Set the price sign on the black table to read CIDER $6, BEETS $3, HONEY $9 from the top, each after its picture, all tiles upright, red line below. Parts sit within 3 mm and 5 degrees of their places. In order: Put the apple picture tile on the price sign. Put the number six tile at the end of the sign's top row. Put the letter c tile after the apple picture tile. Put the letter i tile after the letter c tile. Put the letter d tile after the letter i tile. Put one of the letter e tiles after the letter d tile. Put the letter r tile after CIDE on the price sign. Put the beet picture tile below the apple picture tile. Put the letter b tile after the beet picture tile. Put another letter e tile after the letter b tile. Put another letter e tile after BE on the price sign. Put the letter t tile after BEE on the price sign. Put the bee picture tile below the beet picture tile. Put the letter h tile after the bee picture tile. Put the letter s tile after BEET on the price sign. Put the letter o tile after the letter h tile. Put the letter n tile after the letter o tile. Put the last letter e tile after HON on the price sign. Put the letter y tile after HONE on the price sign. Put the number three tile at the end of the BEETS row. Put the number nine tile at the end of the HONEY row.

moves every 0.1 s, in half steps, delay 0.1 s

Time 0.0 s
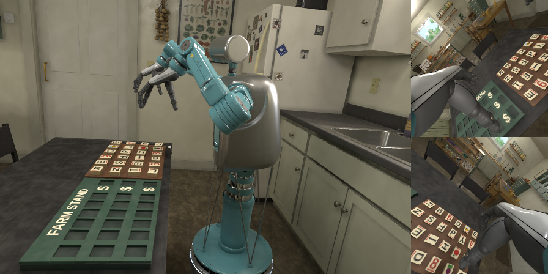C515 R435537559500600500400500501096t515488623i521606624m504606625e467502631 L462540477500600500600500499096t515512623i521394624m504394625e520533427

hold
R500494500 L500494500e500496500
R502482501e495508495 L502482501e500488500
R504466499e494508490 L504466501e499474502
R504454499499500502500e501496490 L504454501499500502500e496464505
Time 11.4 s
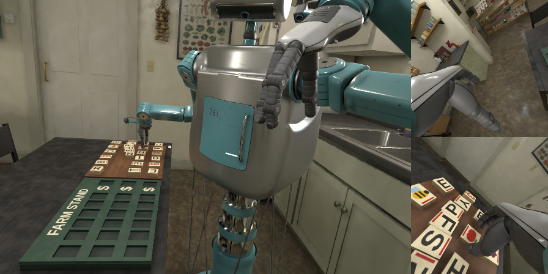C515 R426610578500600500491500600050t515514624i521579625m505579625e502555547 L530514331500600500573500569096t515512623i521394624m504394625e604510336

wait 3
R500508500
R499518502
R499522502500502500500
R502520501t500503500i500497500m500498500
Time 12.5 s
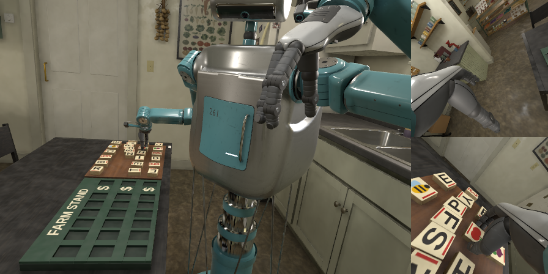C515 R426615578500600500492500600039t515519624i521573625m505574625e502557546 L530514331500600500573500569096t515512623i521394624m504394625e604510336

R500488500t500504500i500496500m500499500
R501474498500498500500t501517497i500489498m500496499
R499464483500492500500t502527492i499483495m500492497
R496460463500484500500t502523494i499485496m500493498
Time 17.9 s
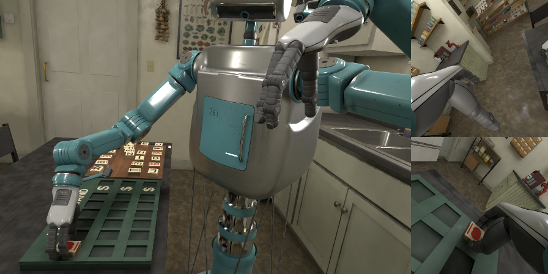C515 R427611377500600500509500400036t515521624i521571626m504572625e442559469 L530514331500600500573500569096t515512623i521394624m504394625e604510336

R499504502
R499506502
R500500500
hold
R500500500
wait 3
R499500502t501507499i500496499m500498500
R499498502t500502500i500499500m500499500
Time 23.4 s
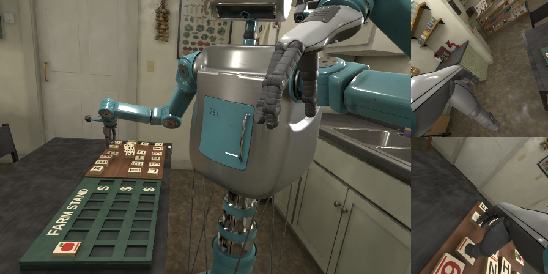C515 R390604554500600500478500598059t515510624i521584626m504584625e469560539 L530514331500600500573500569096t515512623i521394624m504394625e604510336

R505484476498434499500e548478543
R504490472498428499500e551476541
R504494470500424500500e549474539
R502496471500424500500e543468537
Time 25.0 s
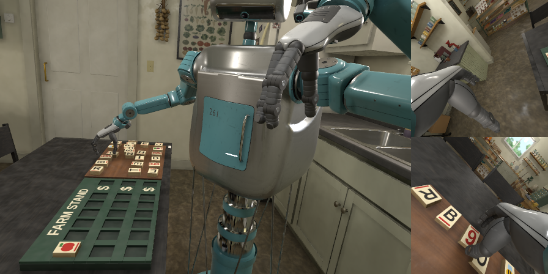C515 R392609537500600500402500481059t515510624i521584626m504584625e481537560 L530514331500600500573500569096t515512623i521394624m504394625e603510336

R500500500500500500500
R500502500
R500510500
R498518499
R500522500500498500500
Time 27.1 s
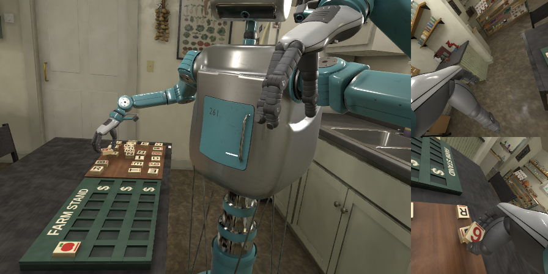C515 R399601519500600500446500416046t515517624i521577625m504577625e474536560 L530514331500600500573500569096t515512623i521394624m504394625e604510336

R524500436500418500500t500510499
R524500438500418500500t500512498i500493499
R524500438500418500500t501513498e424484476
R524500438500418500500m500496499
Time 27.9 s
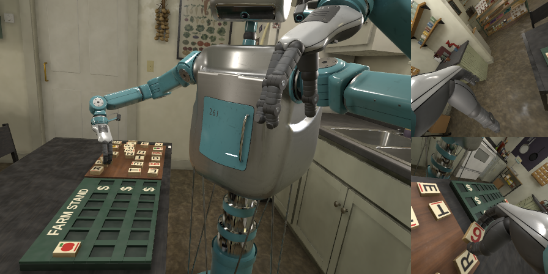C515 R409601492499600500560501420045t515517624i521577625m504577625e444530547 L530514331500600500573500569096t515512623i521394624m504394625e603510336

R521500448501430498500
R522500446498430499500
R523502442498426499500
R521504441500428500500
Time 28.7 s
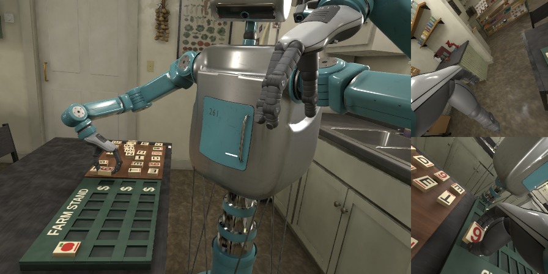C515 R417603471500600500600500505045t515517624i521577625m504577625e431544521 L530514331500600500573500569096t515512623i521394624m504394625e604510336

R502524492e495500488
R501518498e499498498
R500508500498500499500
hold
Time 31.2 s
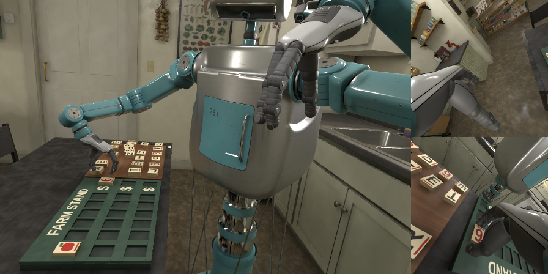C515 R408603479500600500598500481049t515517624i521579625m504582625e434543526 L530514331500600500573500569096t515512623i521394624m504394625e604510336

R442488573500582500500t501510499i500492500m500495500
R449492569502586501500t500494501i500502501m500499501
R457496565502586501500
R466498561500584500500i500504500
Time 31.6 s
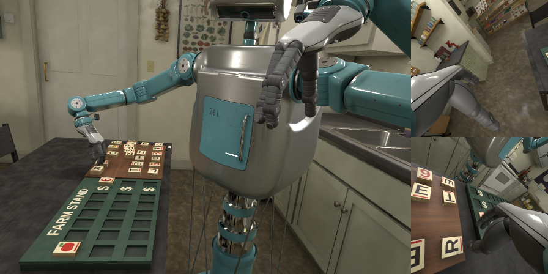C515 R397601494500600500569500427047t516517624i521578626m504579626e438535539 L530514331500600500573500569096t515512623i521394624m504394625e604510336

R471500558500584500500
R476500554500586500500
R481502553500586500500
R485502554502584501500
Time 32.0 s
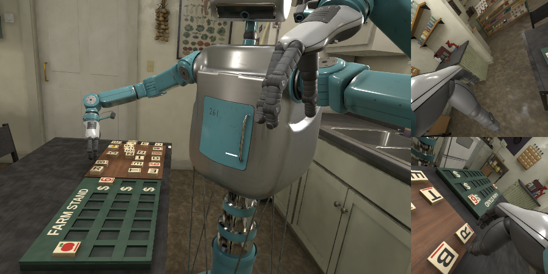C515 R392601506501600500512499401050t515514625i521579625m504579626e449531550 L530514331500600500573500569096t515512623i521394624m504394625e604510336

R487500552502584501500
R490498549500586500500
R493500548500586500500
R496500545502586501500e570506524
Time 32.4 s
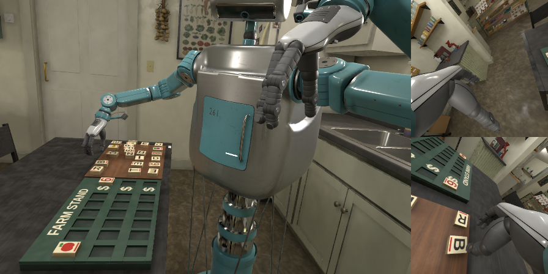C515 R390601517501600500451500413050t515514625i521579625m504579626e464532558 L530514331500600500573500569096t515512623i521394624m504394625e604510336

R498500543500586500500e571522514
R501500542500586500500e566536502
R501502542500586500500e558542494
R499500539500586500500
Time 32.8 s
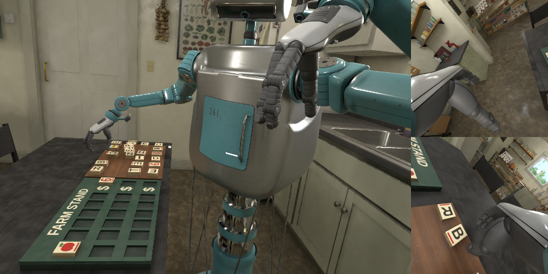C515 R390601526500600500409500459050t515514625i521579625m504579626e478538559 L530513331500600500573500569096t515512623i521394624m504394625e604510336

R503502540500588500500
R503500540502588501500
R505500541502586501500
R506502539502586501500
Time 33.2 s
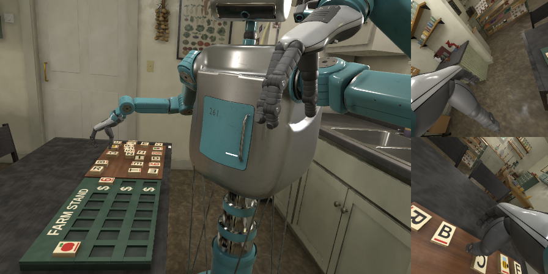C515 R391601534500600500402500521050t515514625i521579625m504579626e484551552 L530514331500600500573500569096t515512623i521394624m504394625e604510336

R508502538500588500500
R509504536501588498500
R511508534501586498500
R511514534502584499500e461532456
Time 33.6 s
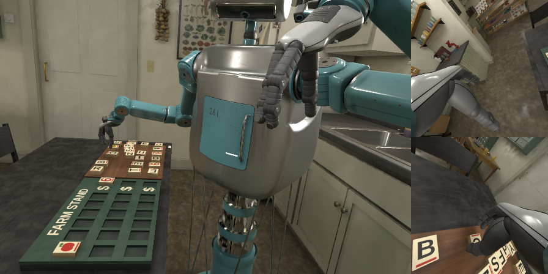C515 R392601542499600499435500576050t515514625i521579625m504579626e480562541 L530514331500600500573500569096t515512623i521394624m504394625e604510336

R512522532502580499500e458524457
R510528530501572498500e458520459
R510530524501560498500
R508526517501544498500
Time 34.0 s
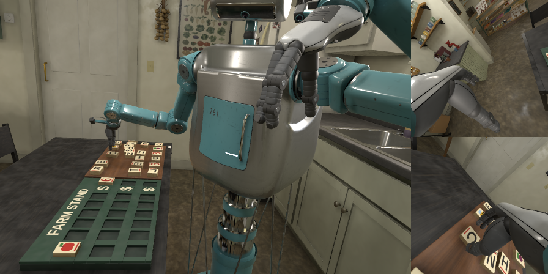C515 R395607549499600500482500598050t515514625i521579625m504579626e472566533 L530514331500600500573500569096t515512623i521394624m504394625e604510336

R504518509501526498500
R503510505501512498500
hold
hold
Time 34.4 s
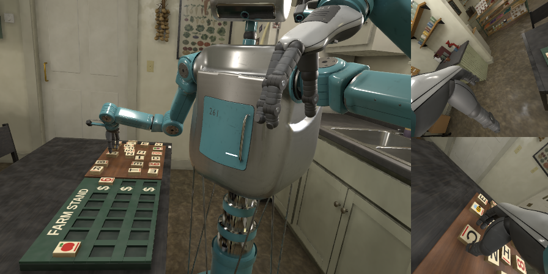C515 R395609550500600500495500600050t515514625i521579625m504579626e470567530 L530514331500600500573500569096t515512623i521394624m504394625e604510336

R498502499
R498508499
R498516501
R499522502
R500520500t500504500i500497500m500497500
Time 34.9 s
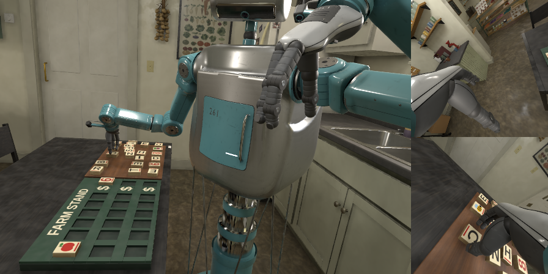C515 R395612550500600500495500600050t515514625i521579625m504579626e470567530 L530514331500600500573500569096t515512623i521394624m504394625e604510336

R500516500t500506500i500495500m500494500
R500510500t500506500i500495500
Rt500505500i500495500m500494500
R500500500t500504499m500498499
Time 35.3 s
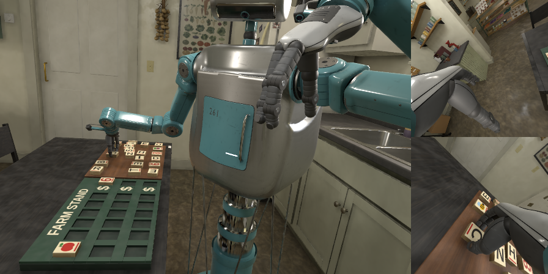C515 R395614550500600500495500600039t516520625i521574626m504574626e470568529 L530514331500600500573500569096t515512623i521394624m504394625e604510336

R500488500t500514497i500491498m500496498
R501474496500498500500t501523494i500486497m500493498
R503464482500490500500t501521495i500487497m500493498
R506460464500478500500t502519495m500492498
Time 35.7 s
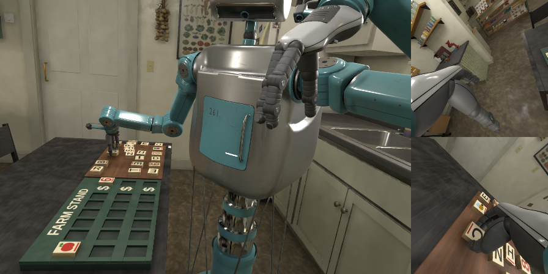C515 R395611549500600500493500600035t515522624i521572625m504573625e471568530 L530514331500600500573500569096t515512623i521394624m504394625e604510336

R515462433500460500500t502517496i499489497m500493498e532498518
R520464406500446500500t502515497i499490498e540498520
R524474384500434500500t501514497i500491498m500494499e539498517
R524482372498426499500t501513497m500495499e532496518
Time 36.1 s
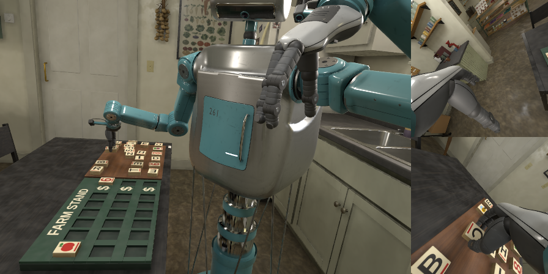C515 R398603533500600501462499592035t516522624i521572625m504572625e478567533 L530514331500600500573500569096t515512623i521394624m504394625e604510336

R526490366498422499500t500512498i500492499e524492517
R527494366498420499500t500511498i500493499e512490516
R527498366498420499500m500496499e500490515
R526500364498420499500t501510498i500494499e485490510
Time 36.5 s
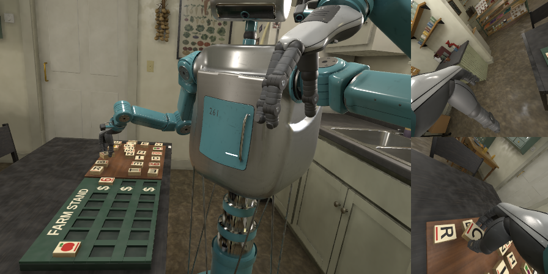C515 R404601505500600501418500557036t515522624i521572625m504572625e481565537 L530514331500600500573500569096t515512623i521394624m504394625e604510336

R526500364498422499500t501509498e472492504
R526500364498422499500e459492497
R526500364498420499500i499495499m500497499e449494490
R526500364498420499500t500510498i499494498e441496481
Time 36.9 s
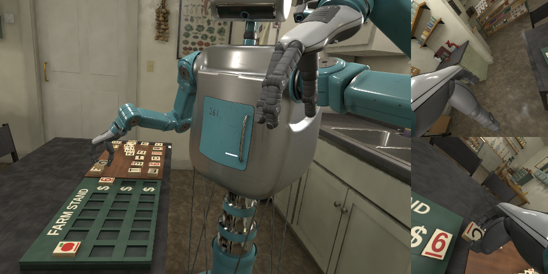C515 R410601477500600501400500503036t516521624i521572625m504572625e473564536 L530513331500600500573500569096t515512623i521394624m504394625e604510336

R526502364498420499500t500511498m500496499e434498469
R526500366498422499500i500493499
R526500366498422499500t501514498i500492499m500495499
R524500365498420499500t501515497i500491498
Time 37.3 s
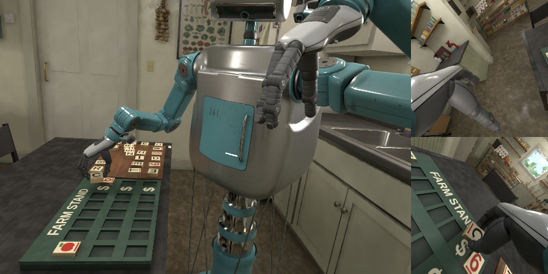C515 R415601448500600501415500448036t515522624i521572625m504572625e458564527 L530514331500600500573500569096t515512623i521394624m504394625e604510336

R524500363498420499500t501514497i500491498
R524498365498422499500t501512498i500492499
R523500367498422499500t501511498i500493499
R522502371498424499500t501510498m500496499
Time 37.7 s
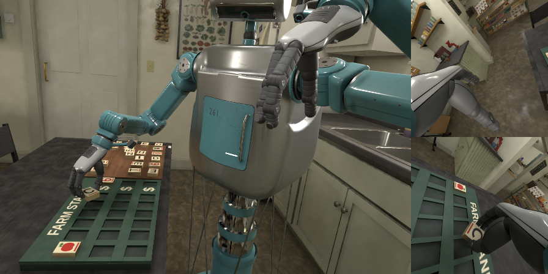C515 R421601420500600501457501410035t516522624i521572625m504572625e445564508 L530514331500600500573500569096t515512623i521394624m504394625e604510336

R521504383498434499500t500509498i500494499
R518508401498444499500m500497499
R512516429498458499500t500508499i500495499
R507520454498474499500t500509499
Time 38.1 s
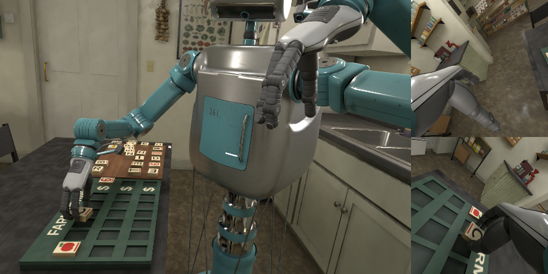C515 R425603397500600501503501400036t516521624i521572625m504572625e439561488 L530514331500600500573500569096t515512623i521394624m504394625e604510336

R502524478498488499500i499494499
R500522494
R500514500
Rt501508498i500495499
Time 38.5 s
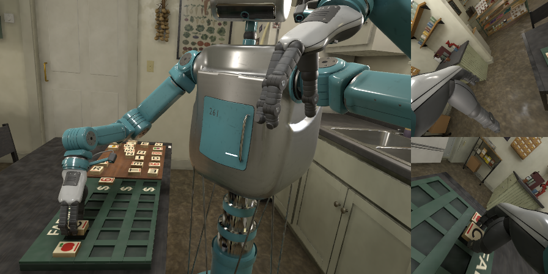C515 R426607392500600500511500401036t515521625i520572625m504572625e440561485 L530514331500600500573500569096t515512623i521394624m504394625e604510336

hold
Ri500496499
Rt500510498i500494499
R499504502500498500500t500512498i500493499m500496499
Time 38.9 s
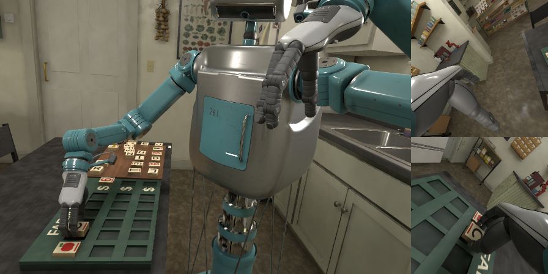C515 R426608392500600500511500401036t516521624i521572625m504572625e440561485 L530514331500600500573500569096t515512623i521394624m504394625e604510336

R499508504t500513498i500492498
R499514504
R499516502t501509498i500494499m500497499
R500512500t500503499i500498500m500499500
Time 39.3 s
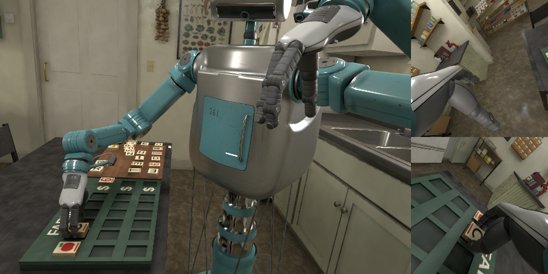C515 R426610393500600500512500401035t515522624i521572625m504572625e440562485 L530514331500600500573500569096t515512623i521394624m504394625e604510336

R500506500t500499500i500501500m500501500
Rt500499500i500501500m500501500
R500500500t500498500i500502500m500502500
R500490500t500498500i500503500m500503500
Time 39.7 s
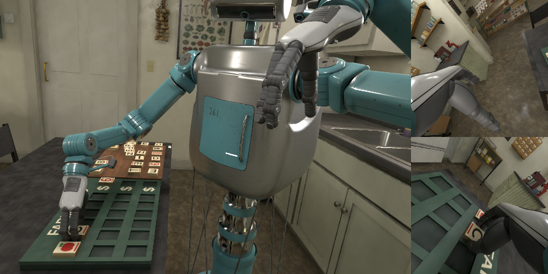C515 R426611393500600500512500401039t515520624i521574625m504574625e441562485 L530514331500600500573500569096t515512623i521394624m504394625e604510336

R499480502500498500500t500495500i500506500m500505500
R499474516500488500500
R502470538500476500500t500498500i500501500m500501500
R501470569500458500500t500494500i500505500m500505500
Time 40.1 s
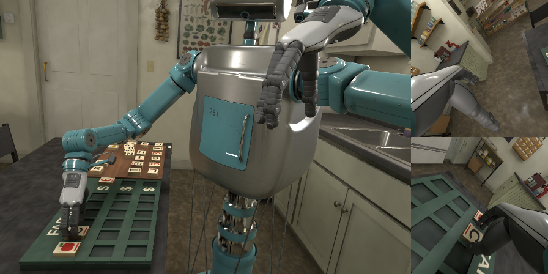C515 R426607395500600500518500402048t515515624i521579625m504579626e438560488 L530514331500600500573500569096t515512623i521394624m504394625e604510336

R501474598500440500500t500494500i500505500m500506500
R501482621500426500500
R502486634501416498500i500502500
R504492638501412498500
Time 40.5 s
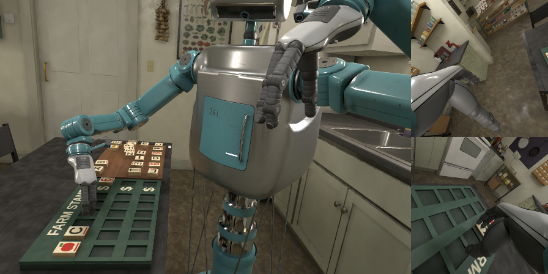C515 R426602417499600500559500420059t515510624i521584625m504584625e433553503 L530514331500600500573500569096t515512623i521394624m504394625e604510336

R504496638501412498500
R504498640502412499500
R504500640502412499500
R504502640502412499500
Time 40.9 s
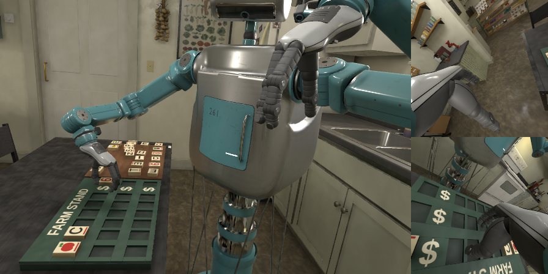C515 R427601447499600499596500471060t515510624i521584625m504584625e430545516 L530514331500600500573500569096t515512623i521394624m504394625e604510336

R504502640501414498500
R502500640502414501500
R501500642502412501500
R503500642502412499500
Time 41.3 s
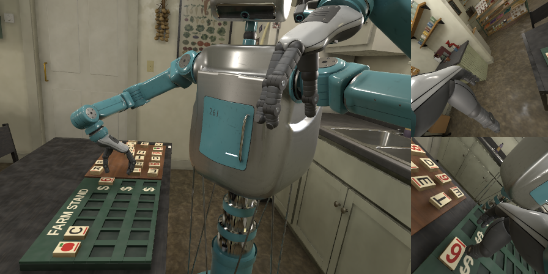C515 R428601476499600499594501534060t515510624i521584625m504584625e431535529 L530514331500600500573500569096t515512623i521394624m504394625e604510336

R504502640502412499500
R504504640502412501500
R504504632502418501500
R503502592500442500500
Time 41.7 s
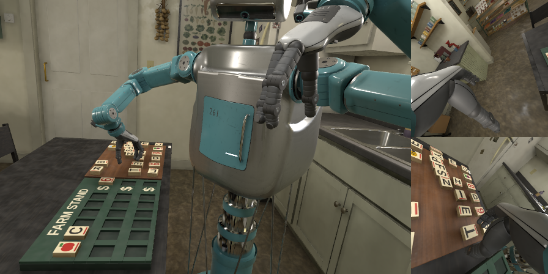C515 R429601506500600500555500584060t515510624i521584625m504584625e434515542 L530514331500600500573500569096t515512623i521394624m504394625e604510336

R501502548501468498500
R501504527501482498500
R501506525500486500500
R501504527501486502500
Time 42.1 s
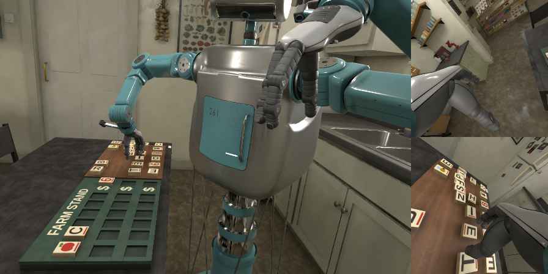C515 R430602517501600500532500595060t515510624i521584625m504584625e435508544 L530514331500600500573500569096t515512623i521394624m504394625e604510336

R501504527502484501500
R499504525500484500500
R499504527500484500500
R500504529500486500500e492468492
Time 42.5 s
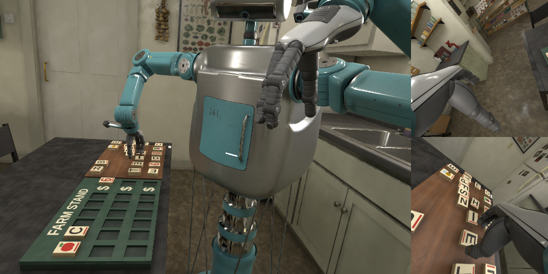C515 R430603523500600500521500598060t515510624i521584625m504584625e435504545 L530514331500600500573500569096t515512623i521394624m504394625e604510336

R501504532500482500500e482460476
R502514551500466500500e476454466
R502524573500452500500e483466472
R505526570500456500500e491480487
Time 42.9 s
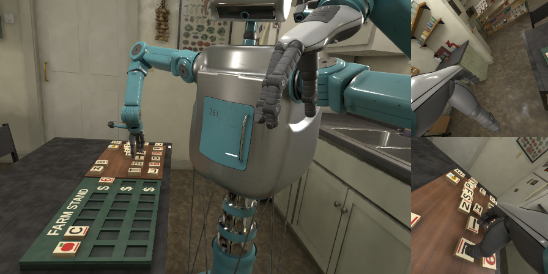C515 R430606532500600500501500600060t515510624i521584625m504584625e431495539 L530514331500600500573500569096t515512623i521394624m504394625e604510336

R503520549500470500500
R501510525500484500500
hold
R499500502
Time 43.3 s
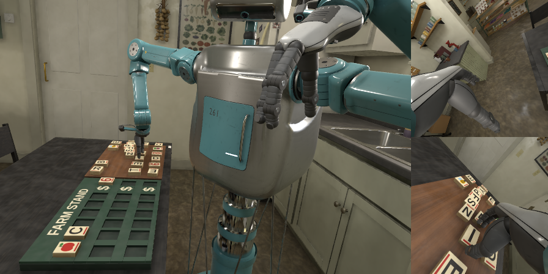C515 R431609541500600500481500598060t515510624i521584625m504584625e431495539 L530514331500600500573500569096t515512623i521394624m504394625e604510336

hold
hold
hold
R500510500500502500500
R500518500
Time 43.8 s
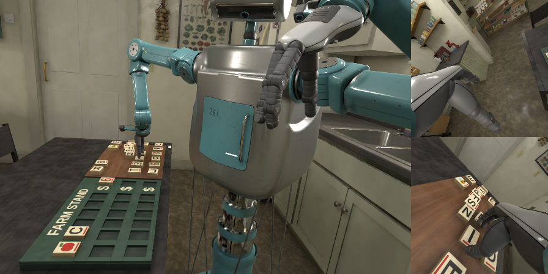C515 R430610541500600500482500598060t515510624i521584625m504584625e431496539 L530514331500600500573500569096t515512623i521394624m504394625e604510336

R500522500e501528504
R500522500t500504500i500497500m500497500e496524499
R502516501t500506500i500495500m500495500e498518499
R500510500i500495500m500495500e498512499
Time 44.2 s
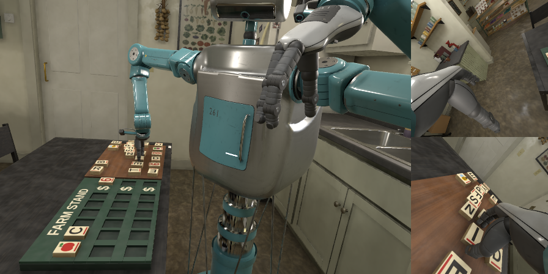C515 R431614541500600500482500598054t515513624i521582625m504582626e431500540 L530514331500600500573500569096t515512623i521394624m504394625e604510336

Rt500504500i500495500m500495500
R500500500i500498500m500499500
R500488500500500500500t501513498i500492499m500495499
R501476498500502500500t502524495i500485497m500492498
